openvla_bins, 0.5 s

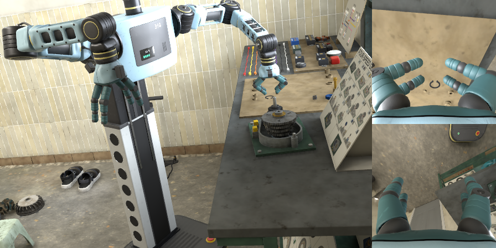R -183 -40 1142, 16 91 38, 62 -39 68, 112, tips 19 -66 131, 19 66 131, -19 66 131, -19 -66 131. L 360 -126 1795, 16 92 37, -98 10 17, 34, tips 19 25 110, 19 -25 110, -19 -25 110, -19 25 110. Base. Camera 677, -16 -91 -37

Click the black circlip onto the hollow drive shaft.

128 128 128 128 128 128 255 128 128 128 128 128 128 128 128 128 128 128 128 138 123 203 128 133 129 78 128 128 128 128 128 128 128 128 128 128 128 128 128 128 128
